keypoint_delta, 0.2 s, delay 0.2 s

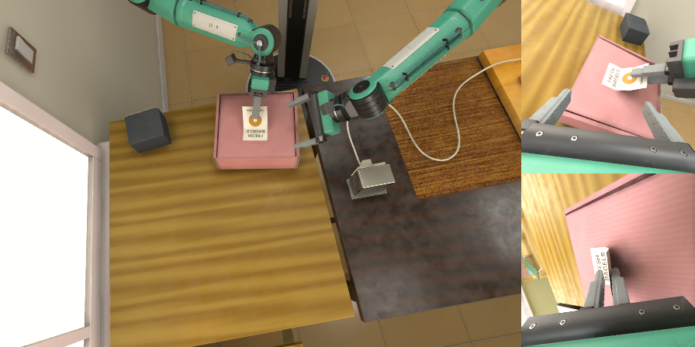R -53 760 447, -18 80 -57, -1 58 81, 12. L 62 721 383, -79 61 2, -13 -20 97, 110. Base. Camera 1782, -5 95 31, 100 5 0

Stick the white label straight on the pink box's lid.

R497501405512545565510526575 L501500500499500500499500500 B500500500
